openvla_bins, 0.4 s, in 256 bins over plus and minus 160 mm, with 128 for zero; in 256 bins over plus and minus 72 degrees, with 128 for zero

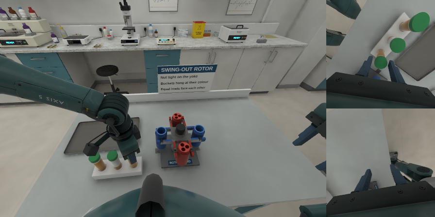R 369 111 306, 0 74 67, 8 67 -74, 53. L -115 157 427, 0 74 67, -54 -57 63, 46. Base. Camera 521, 0 -74 -67

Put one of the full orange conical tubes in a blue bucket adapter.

128 128 128 128 128 128 124 128 126 126 128 128 128 65 128 128 128
